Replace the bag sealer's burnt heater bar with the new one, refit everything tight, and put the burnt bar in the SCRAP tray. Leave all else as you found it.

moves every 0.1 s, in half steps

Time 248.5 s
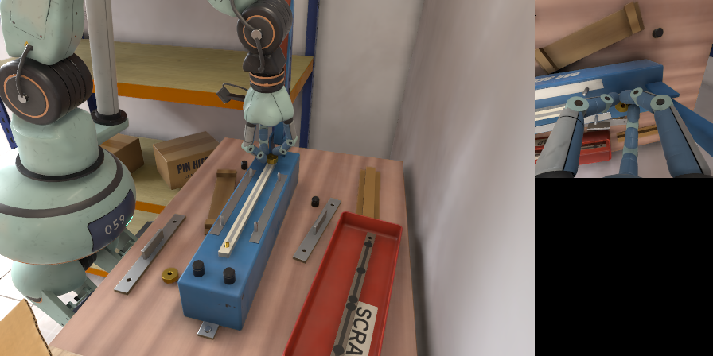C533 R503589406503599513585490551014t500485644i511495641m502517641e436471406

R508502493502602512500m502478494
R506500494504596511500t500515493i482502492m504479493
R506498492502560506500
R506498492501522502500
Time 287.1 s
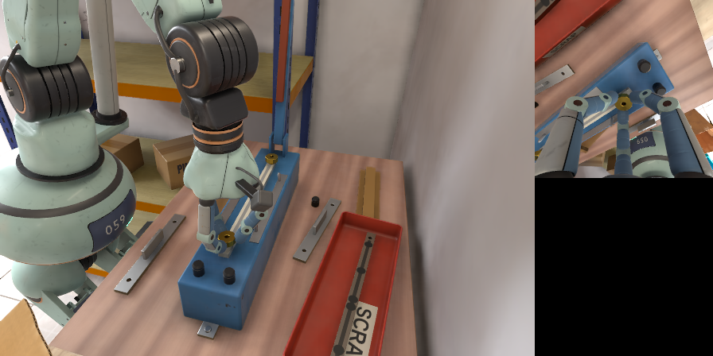C533 R487589345500600500401500490020t500482646i515509646m484508646e435473392

R500500500500604500500
R500500500500596500500
R500500500500560500500
hold
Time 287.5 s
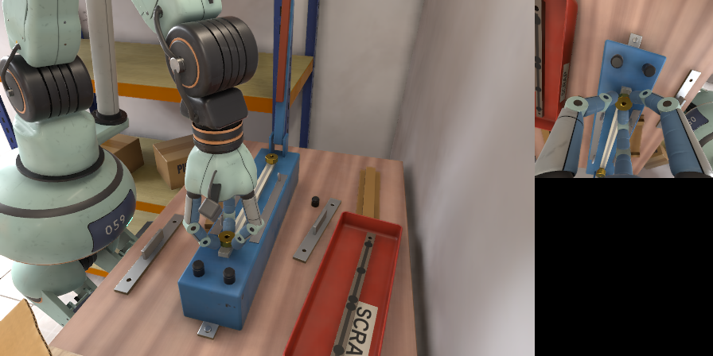C533 R487589345500600500415500553020t500482646i515509646m484508646e435473392

hold
hold
R500498500500500500500t500508497i491495496m510494495
R500496500500494500500t500499500i499500500m501500500
R499498498500456500500t500498500i502501500m498501500
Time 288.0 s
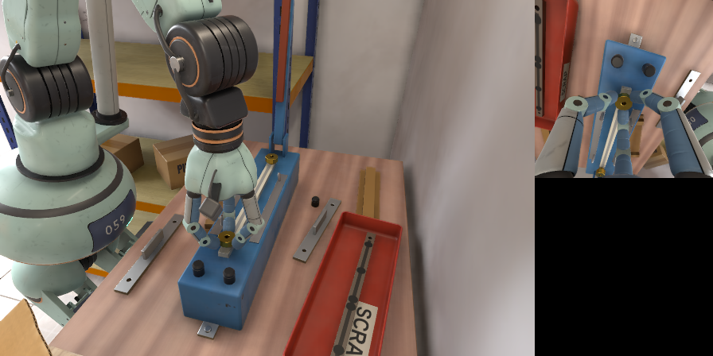C533 R487589345500600500412500548022t500481646i516510647m482508647e435473392

R500498500500416500500t500497500i503502500m497502500
R500498500500400500500i502501499
R500500500498396501500
R500502500498394501500t500499500i502500500
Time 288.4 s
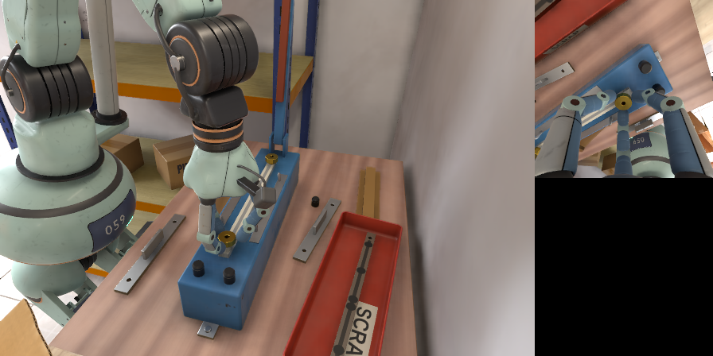C533 R487589345500600499403500475027t500478646i518511646m480510647e435473392

R500500500500394500500t500499500m500501500
R500500500500396500500i501501501
R500500500500396500500t500499500m500501500
R500500500500394500500
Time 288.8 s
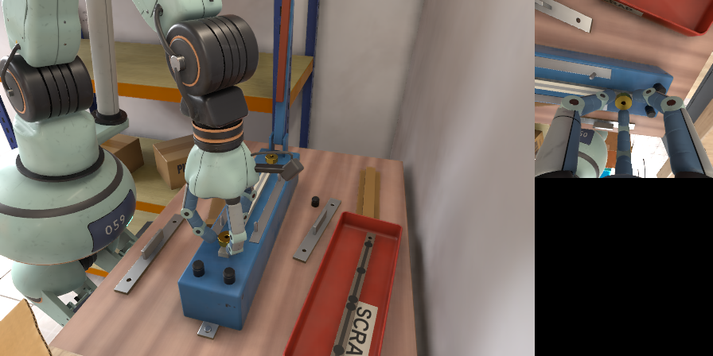C533 R487589345500600499441500419029t500478646i520512647m480511647e435473392

R500500500500396500500
R500500500500396500500
R500500500500396500500
R500500500500396500500
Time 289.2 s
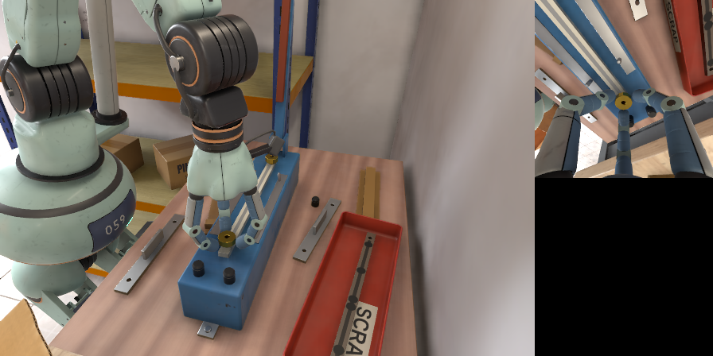C533 R487589345500600500525500403030t500477646i519512647m480511647e435473392

R500500500498396501500
R500500500498394501500
R500500500500396500500
R500500500500396500500
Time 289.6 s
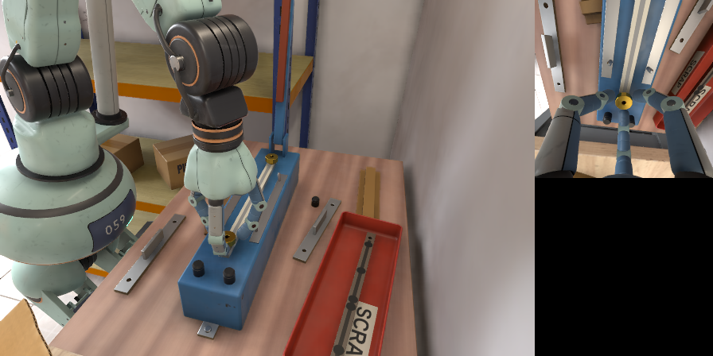C533 R487589345500600500586500450030t500477646i519512647m480511647e435473392

R500500500500394500500
R500500500500394500500
R500500500498396501500
R500500500498396501500
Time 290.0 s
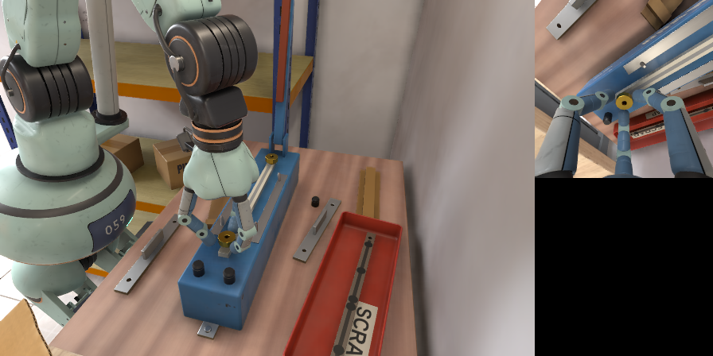C533 R487589345500600499597500526030t500477646i519512647m480511647e435473392

R500500500500396500500
R500500500501394502500
R500500500498396501500
R500500500500396500500
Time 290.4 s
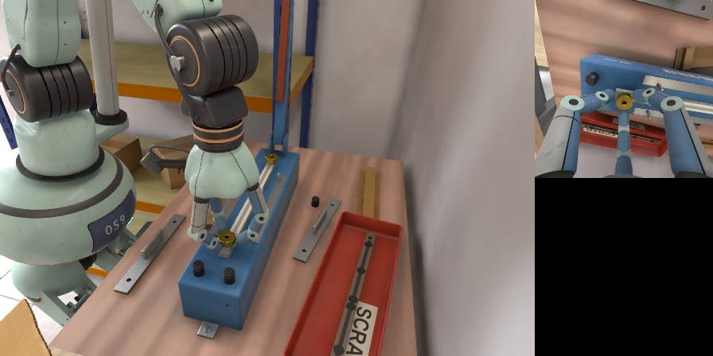C533 R487589345500600499558500582030t500477646i519512647m480511647e435473392

R500500500500396500500
R500500500500394500500
R500500500498394501500
R500500500498396501500
